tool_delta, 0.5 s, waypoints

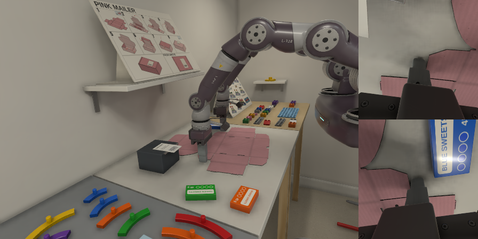R 200 367 1080, 0 100 0, 35 0 94, 0. L 60 368 754, 0 100 0, 44 0 90, 0. Base. Camera 1181, -2 27 96, 100 8 0

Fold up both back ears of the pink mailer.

R500500504500500500500 L499501502500500500501 B500500500
